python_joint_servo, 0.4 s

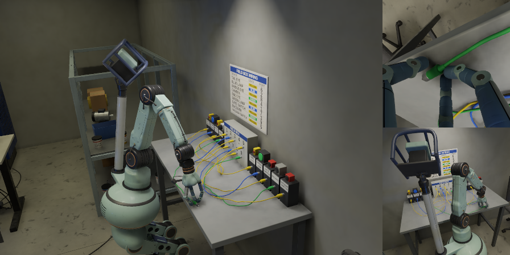R joints 68 5 133 18 24 -105, 118 -368 12, 4 -25 -97, 92 38 -6, 18, tips 0 -36 144, 5 2 144, -8 4 146. Torso joints 149. Base. Camera -473 -1588 937, 41 84 -37, 88 -46 -7
arm.servo_j([1.195, 0.086, 2.329, 0.315, 0.414, -1.838])
arm.gripper.move(0.018)
arm.move_thumb(0.000, -0.036, 0.144)
arm.move_index(0.005, 0.002, 0.144)
arm.move_middle(-0.008, 0.004, 0.146)
torso.move(0.149)
base.move(0.000, 0.000, 0.000)

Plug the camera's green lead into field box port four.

arm.servo_j([1.188, 0.101, 2.327, 0.311, 0.413, -1.830])
arm.gripper.move(0.039)
arm.move_thumb(0.000, -0.030, 0.145)
arm.move_index(0.022, 0.020, 0.152)
arm.move_middle(-0.011, 0.019, 0.150)
